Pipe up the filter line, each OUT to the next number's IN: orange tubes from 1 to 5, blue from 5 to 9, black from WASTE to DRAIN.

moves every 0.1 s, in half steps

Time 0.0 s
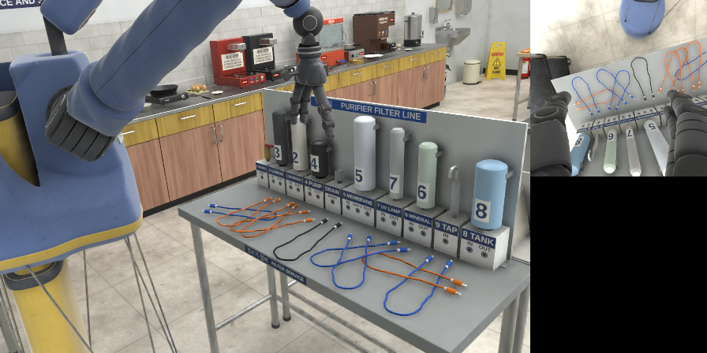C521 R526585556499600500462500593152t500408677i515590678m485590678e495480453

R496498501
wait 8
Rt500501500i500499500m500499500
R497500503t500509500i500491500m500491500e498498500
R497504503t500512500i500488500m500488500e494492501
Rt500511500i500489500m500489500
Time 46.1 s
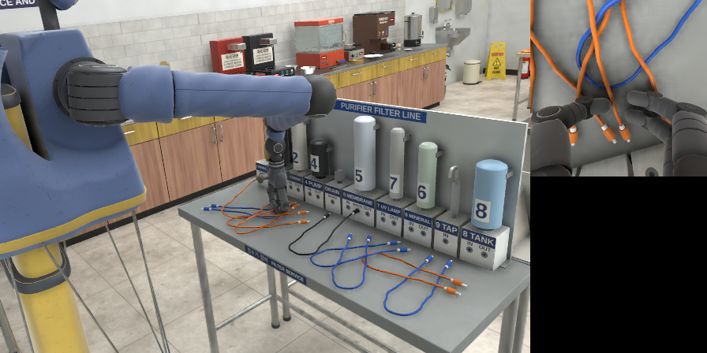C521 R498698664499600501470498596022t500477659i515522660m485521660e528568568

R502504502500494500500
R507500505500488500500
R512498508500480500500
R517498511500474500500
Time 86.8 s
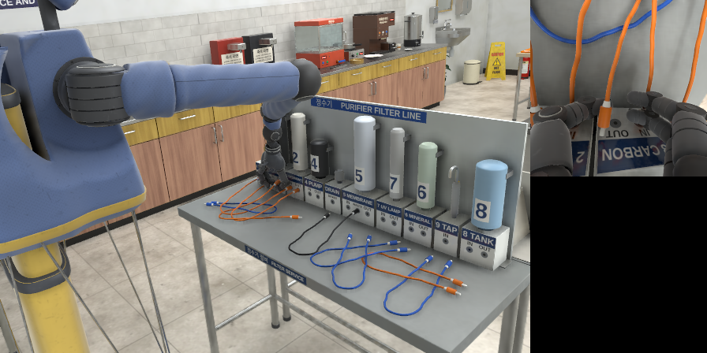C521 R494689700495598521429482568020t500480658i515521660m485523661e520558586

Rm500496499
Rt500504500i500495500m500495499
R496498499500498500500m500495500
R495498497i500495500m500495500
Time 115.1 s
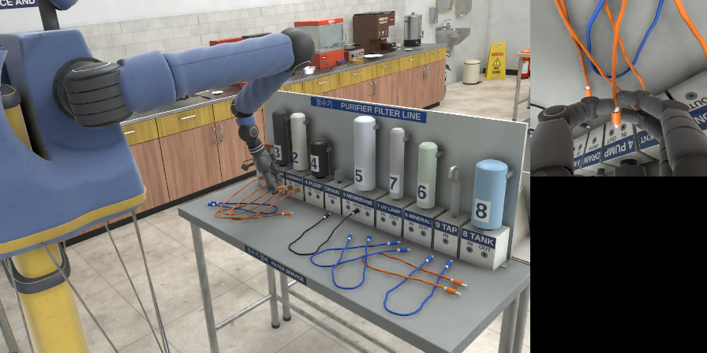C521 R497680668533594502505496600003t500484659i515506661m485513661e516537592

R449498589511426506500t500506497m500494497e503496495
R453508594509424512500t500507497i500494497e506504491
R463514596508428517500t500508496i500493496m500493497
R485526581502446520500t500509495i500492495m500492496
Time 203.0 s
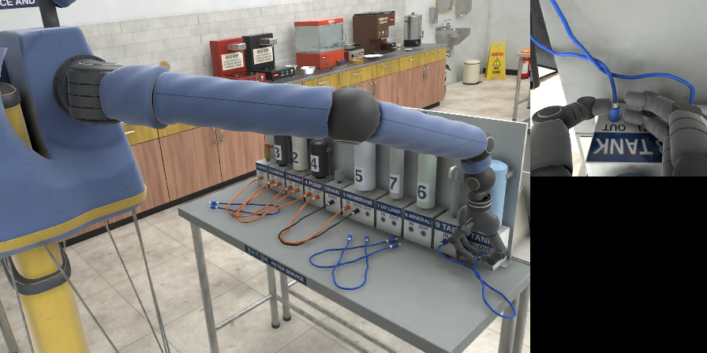C521 R637688537510599510437499578019t500478659i515519660m485520660e537560483

R466456503498502502500t500498500i500503500m500502500
R443454512498506502500t500501500
R424468537497510505500
R411486562497512507500
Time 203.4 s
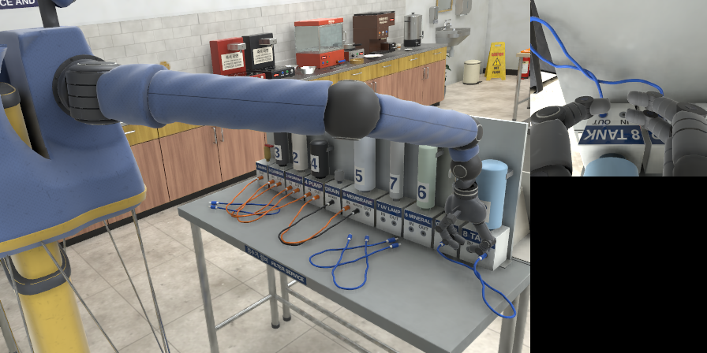C521 R626680540509599508441499581022t500477659i515522660m485521660e535555474

R405496580497512507500
R405498580495512507500
R404498576496512509500e505506525
R404498576498512509500e509504531
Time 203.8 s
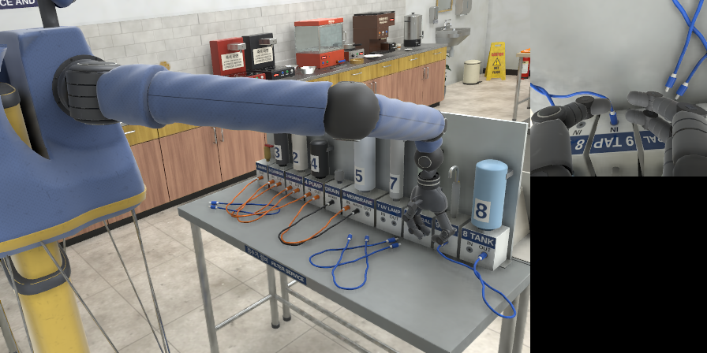C521 R608680555506600505448499585022t500477659i515522660m485521660e535556475

R409500571497512507500
R419504562497512507500
R433512551497510507500
R448518542499506504500
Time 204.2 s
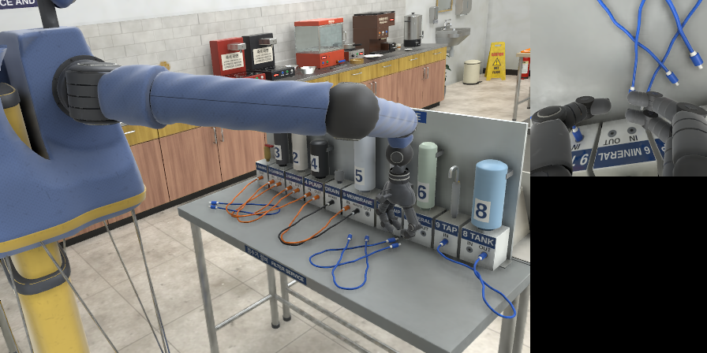C521 R589681569502600502456499590022t500477659i515522660m485521660e536558480

R465516526501504504500
R479510515
R489504506
hold
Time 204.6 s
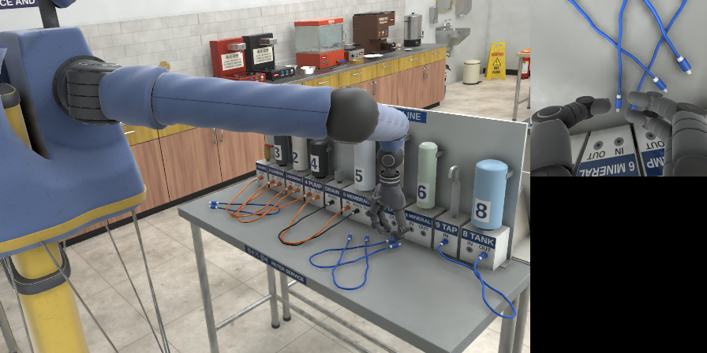C521 R583685574500600502458498591022t500477659i515522660m485521660e537560483

hold
R489504494498502500500
R481514488
R484532491
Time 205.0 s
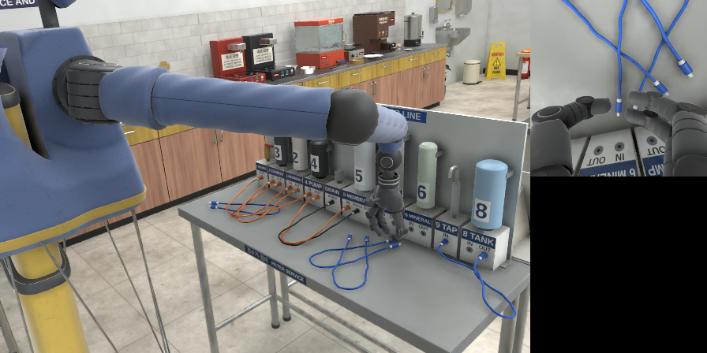C521 R581687573499600501459499591022t500477659i515522660m485521660e536561482

R493544495e501518512
R496544499
R496534501
R496522501
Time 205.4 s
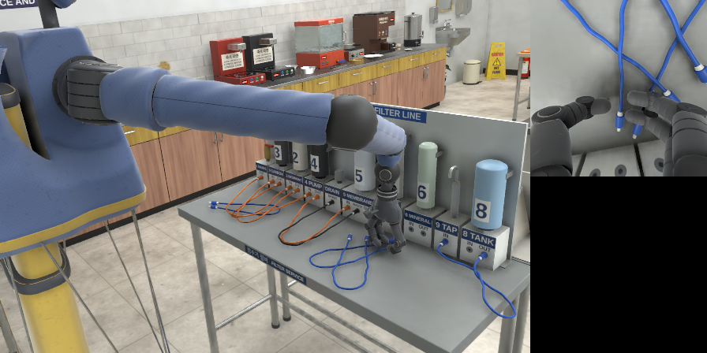C521 R580696572499600501459499591022t500477659i515522660m485521660e536565484

R498512500
R500504502
R501498504
R504498509
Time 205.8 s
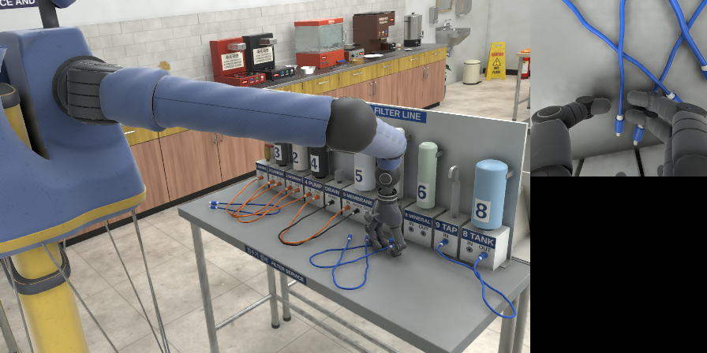C521 R581698573499600501459499591022t500477659i515522660m485521660e536566485

R507498513
R507500515
R507502513
R504502507
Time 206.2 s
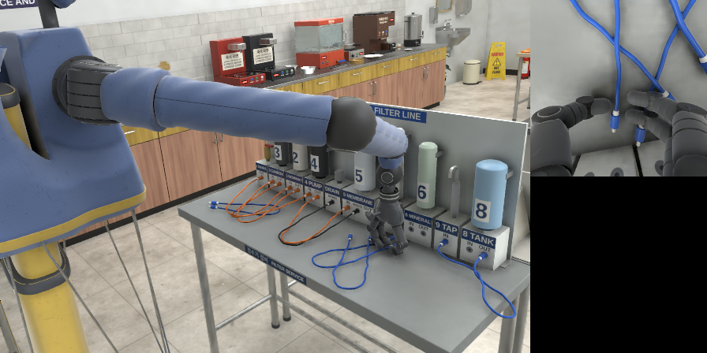C521 R583699576499600501459499591021t500478658i515522660m485521660e537566488

hold
Rt500499501i500500501m500500501
hold
hold
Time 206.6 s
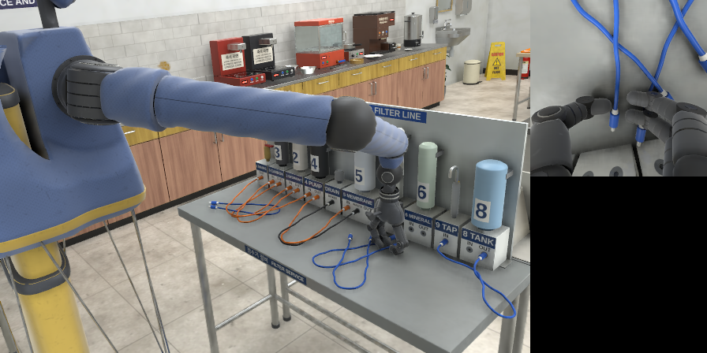C521 R583699576499600501459499591021t500478658i515521660m485521660e537567488

R498498500i500500501
R498496500
R503496503500506500500
R507496505500510500500t500499501
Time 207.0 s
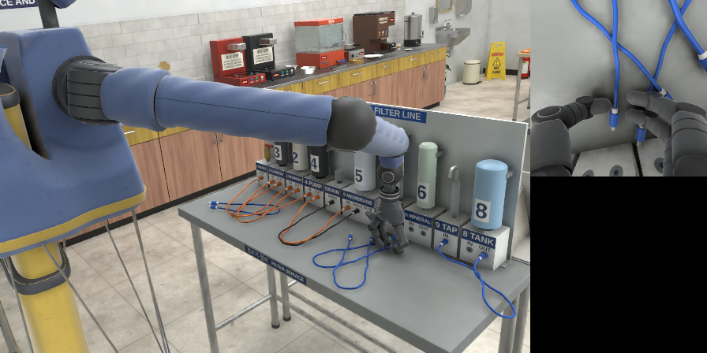C521 R584698576499600501461499592021t500477659i515521660m485521660e537567489

R504496501500508500500
R500498500
R498500500
R498502500
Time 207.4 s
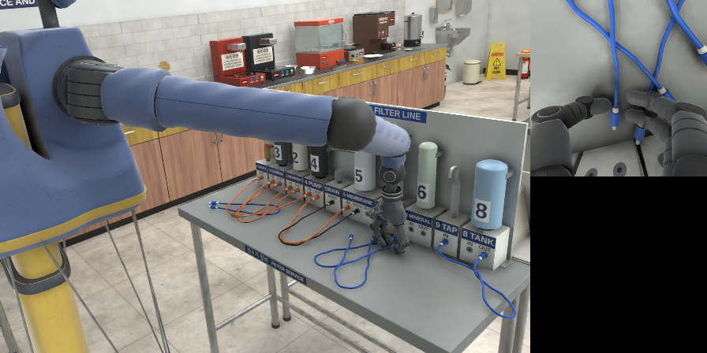C521 R585698577499600501464498593022t500477659i515521661m485521660e537567489

hold
hold
R496500499i500500499
R498498500
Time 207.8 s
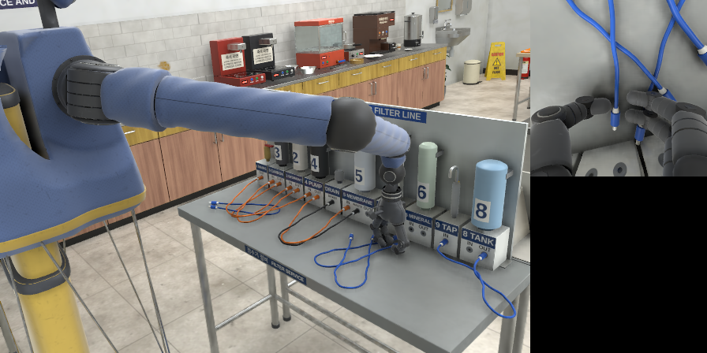C521 R585698577499600501464498593022t500477659i515521660m485521660e537567489

R502496502500502500500
R504496501
R502498502500502500500m500501499
hold
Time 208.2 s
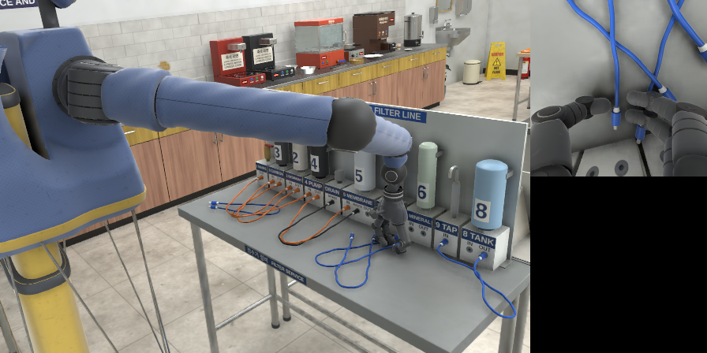C521 R586698577499600502465498594022t500477659i515521660m485521660e537567490

R498500500
R496504501t500501500
hold
Rm500500501
hold
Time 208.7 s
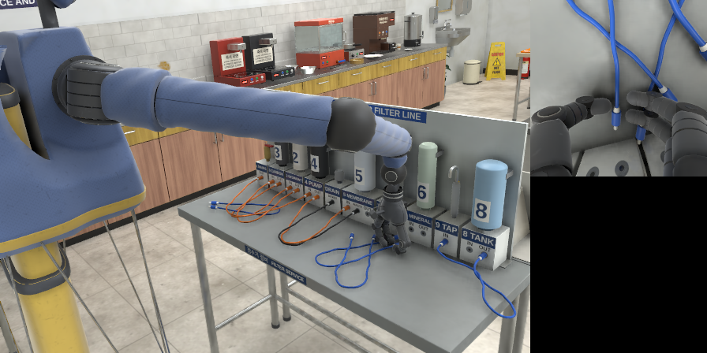C521 R586699577499600501466498594021t500477658i515521660m485522659e537567490

Rt500500501
R498502500t500504501i500496501m500496501
R500502502500498500500t500504500m500495500
R502502502t500504500i500495500m500495500
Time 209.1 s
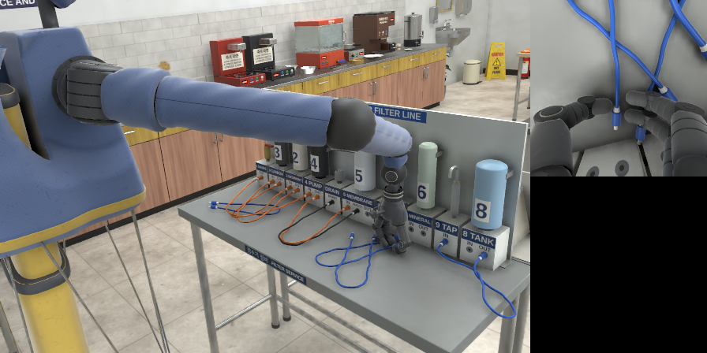C521 R586699577499600501465498594018t500479658i515520660m485520660e537567490

R500502502500498500500t500503500i500495500m500495500
Ri500495500m500495500
Rt500502500i500495500m500495500
Rt500503501i500495500m500495500
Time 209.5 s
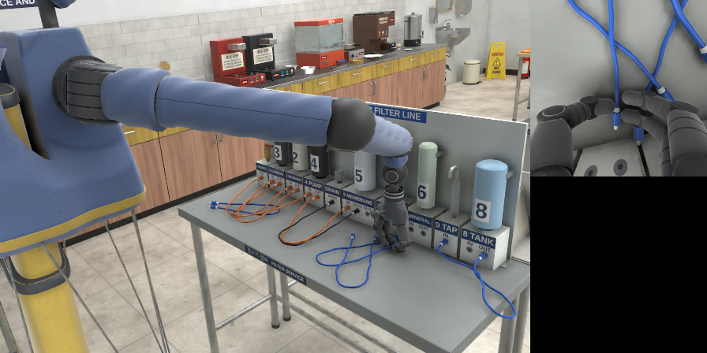C521 R587699577499600502464498593008t500483658i515513660m485514660e537567491

Rt500503501i500495500m500499500
R498502498t500499500i500495500m500501500
Rt500498500i500495500
Ri500495500
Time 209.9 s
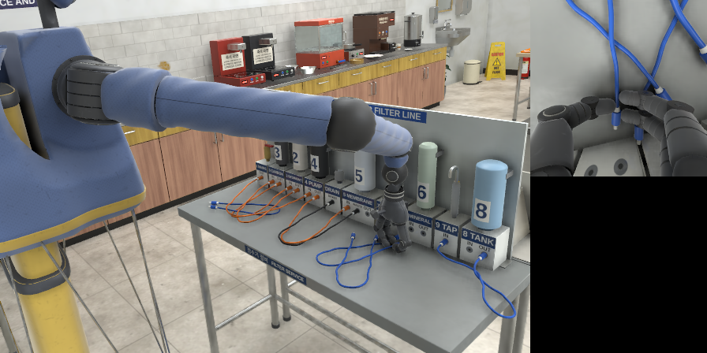C521 R587699577499600502464498593006t500483658i515510660m485514660e537567491

Ri500495500
Ri500495500
Rt500501500i500499500
Rt500504498i500498498m500497499
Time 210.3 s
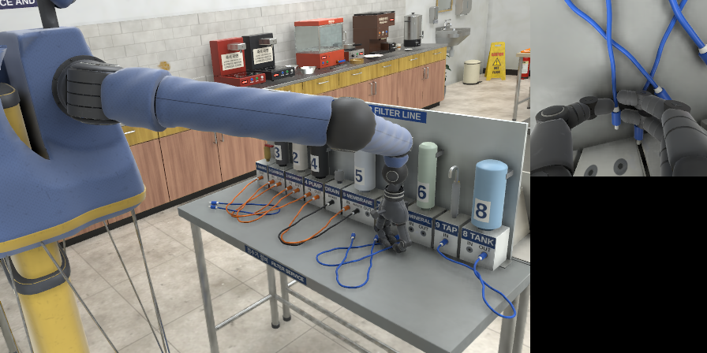C521 R587699577499600502464498593005t500482658i515507660m485514660e537567491

Rt500508497i500495497m500495498
Rt500509496i500493496m500493497
R496498499
R498492498500502498500t500507496
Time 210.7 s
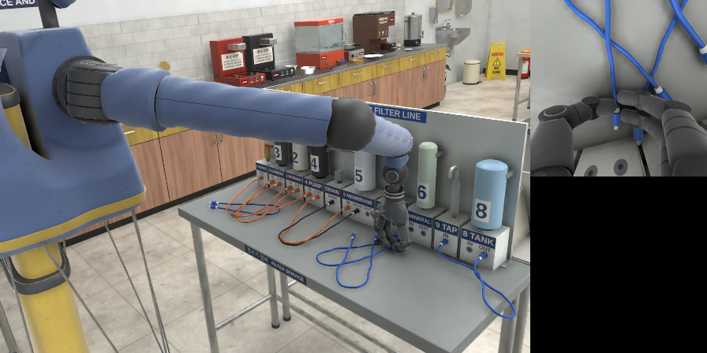C521 R587699577499600502464498593002t500486658i515507659m485513659e537567491

R498484498503502493500t500507496i500493497m500494497
R498472500505502485500t500506497i500494498m500495498
R500450498509500474500t500504499i500496499m500497499
R503432493512498463500t500503499i500497499e484470417
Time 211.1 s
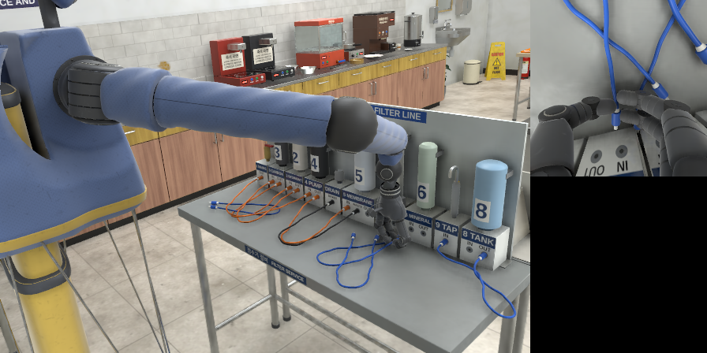C521 R588693577511599505465499594001t500485658i515506660m485512660e536565482

R520424469512494461500t500504498i500496498
R537430445509488463500t500505497i500495497m500496498
R557458422501484477500t500506497m500495498
R570482405492482493500t500507497i500494497m500494498e480484447
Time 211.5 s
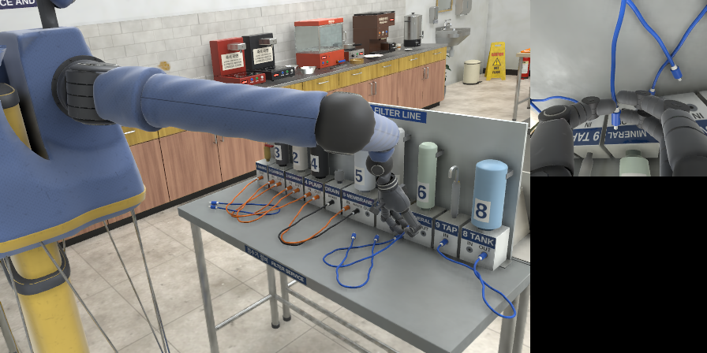C521 R594680568533593513459502591002t500485658i515506660m485513660e530558461

R575496400488480501500t500506497m500495498e487486466
R573498402486480501500t500507497m500495498e491490477
R571504411485484505500t500508496i500493496m500494497e503496505
R570512426482486510500i500492496m500493497e517502539
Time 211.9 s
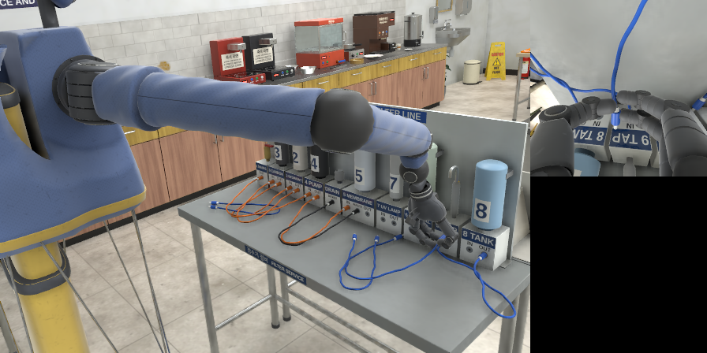C521 R612680547531595509446510583001t500486659i515506660m485512660e529555456

R560526463481492514500t500509495
R544536497479498519500
R527532513483502516500
R513518514490504510500i500492496m500494497
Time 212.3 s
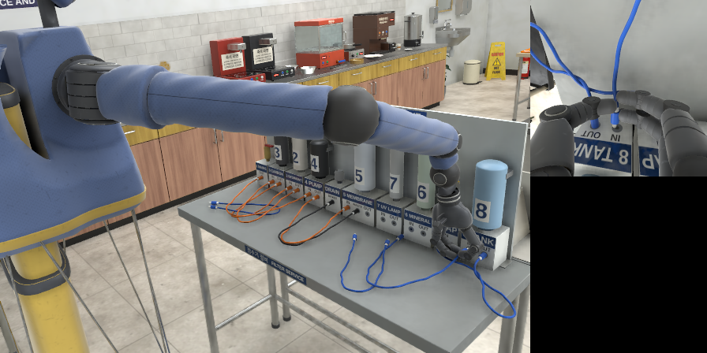C521 R625688540518598497440513579000t500486659i515506660m485511659e535558475

R502504508495502503500t500508496m500495498
R497496503t500507497i500494497
Rt500504498i500496498m500498499
Ri500495498m500497499
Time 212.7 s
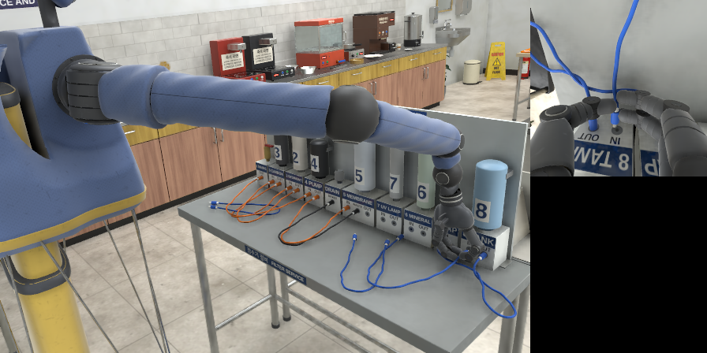C521 R625689540516599495440514579000t500486659i515506661m485511660e536559479

Rt500505497
hold
hold
R498494500503492495500
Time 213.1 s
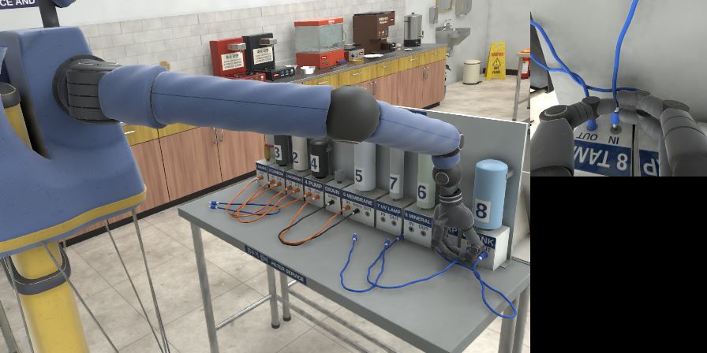C521 R625689541516599495440514579001t500485659i515506661m485511660e536559480

R498494502505484493500
R496494501505488495500i500495497
hold
hold
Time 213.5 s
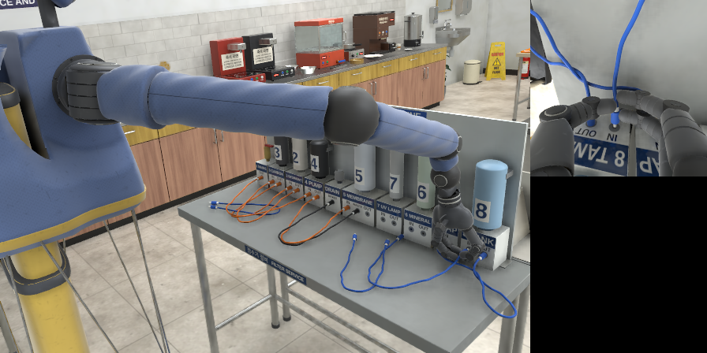C521 R626689541520598499435514575001t500485659i515506661m485511660e535558475

hold
hold
hold
hold
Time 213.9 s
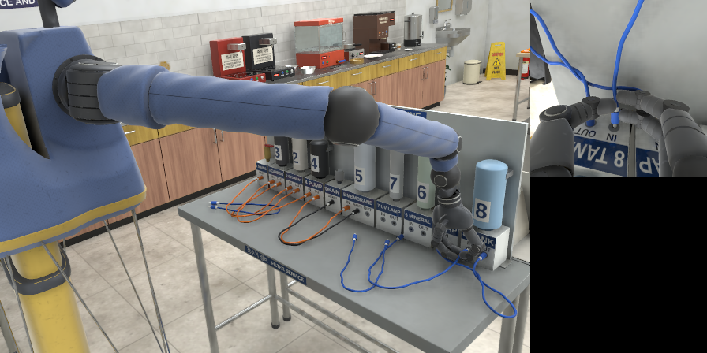C521 R626689541520598499435514575001t500485659i515506661m485511660e535558475

hold
hold
R498496498
hold
hold
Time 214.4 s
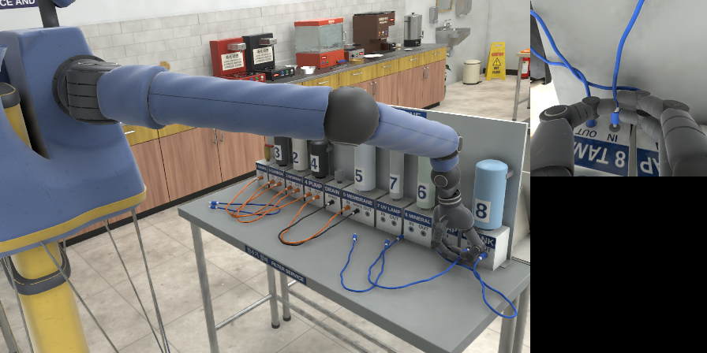C521 R626689541520598499435514575001t500485659i515506661m485511660e535558475

hold
R498494500
R500494500
R503498503
R503500505
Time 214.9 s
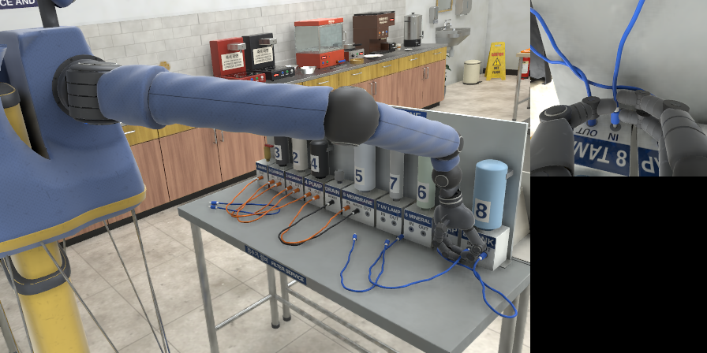C521 R627689541519598499435514575001t500485659i515506661m485511660e535559476

R501498506
R501496504
R500496502
hold
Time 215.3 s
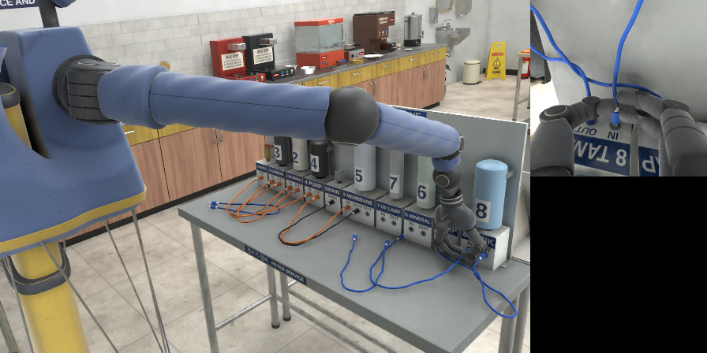C521 R627689542520598499435514575001t500485659i515506661m485511660e535559477

hold
hold
R498494502
R500494502500502498500
R501494506
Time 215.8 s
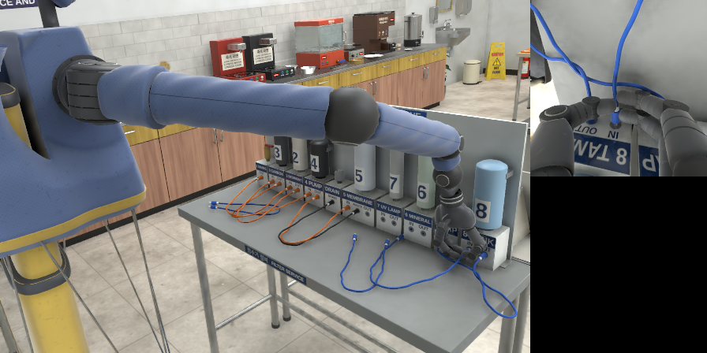C521 R628689542520598499435514575001t500485659i515506661m485511660e536559477

R504492507500500500500
R506490509t500506497i500494497m500496498
R504492511t500507496i500493496m500495497
R506492511t500508496m500494497
